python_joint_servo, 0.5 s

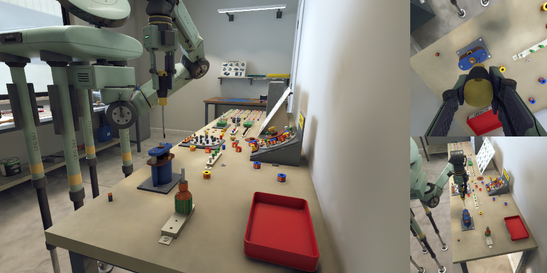R joints -48 118 44 111 42 115 118, 491 -100 309, 0 0 -100, 42 91 0, 31. Torso joints 617. Base. Camera 872 -671 331, -38 89 -26, 92 39 1
arm.servo_j([-0.844, 2.060, 0.762, 1.939, 0.738, 2.010, 2.068])
arm.gripper.move(0.031)
torso.move(0.617)
base.move(0.000, 0.000, 0.000)

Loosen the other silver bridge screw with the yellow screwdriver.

arm.servo_j([-0.845, 2.023, 0.761, 1.977, 0.752, 2.009, 2.379])
arm.gripper.move(0.022)
torso.move(0.618)
